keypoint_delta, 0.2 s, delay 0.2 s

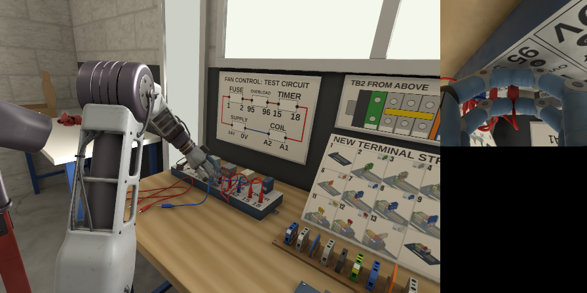R 6 386 766, 68 73 0, 1 -1 100, 0, tips 19 -6 130, 18 4 130, -18 8 131, -18 -9 131. Base. Camera 1246, 2 32 95, 100 -5 0

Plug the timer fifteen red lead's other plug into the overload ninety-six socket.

R503497500500500499500500499t499502497i500493494m500488493r500512493 B500500500
